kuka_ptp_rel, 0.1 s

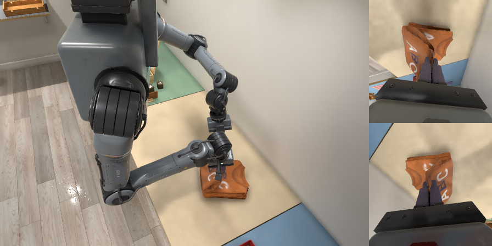R joints -13 0 -20 119 0 -93 -71, 367 -86 1010, 20 16 -97, -98 1 -20, 8. L joints 50 32 -77 112 -71 -39 61, 386 42 1028, 19 -26 -95, 98 -1 20, 7. Torso joints 711. Base. Camera 153 -660 1861, 7 70 -71, 100 -5 5

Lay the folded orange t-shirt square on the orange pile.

R: PTP_REL {A1 0.98, A2 -0.91, A3 0.74, A4 -1.68, A5 -0.07, A6 -0.39, A7 -0.78}
R: GRIP(5.3)
L: PTP_REL {A1 0.32, A2 -0.40, A3 0.03, A4 -2.19, A5 0.43, A6 1.71, A7 -1.24}
L: GRIP(5.8)
